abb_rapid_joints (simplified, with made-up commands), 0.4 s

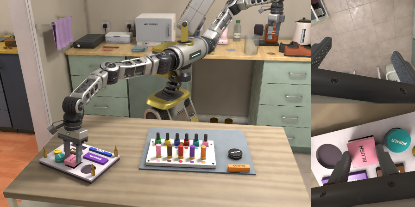R joints 74 108 -91 40 -76 73 14, 74 -823 50, 3 -18 -98, -99 -13 0, 46. L joints -11 131 25 84 130 -102 12, 381 398 326, 0 0 -100, 0 100 0, 110. Torso joints 391. Base. Camera 964 -1427 738, -57 71 -42, 79 61 -2
T_ROB_R: MoveAbsJ [74.1,107.6,-91.4,39.9,-76.4,73.0,14.1], v10, fine, tool0;
T_ROB_R: g_MoveTo 46.4;
T_ROB_L: MoveAbsJ [-10.6,131.1,25.3,84.2,130.0,-102.3,12.1], v10, fine, tool0;
T_ROB_L: g_MoveTo 110.0;
Set_torso [391.5];
Set_base [0.0,0.0,0.0];

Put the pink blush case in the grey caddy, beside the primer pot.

T_ROB_R: MoveAbsJ [74.9,107.0,-93.4,39.2,-75.4,72.1,13.2], v20, fine, tool0;
T_ROB_R: g_MoveTo 43.0;
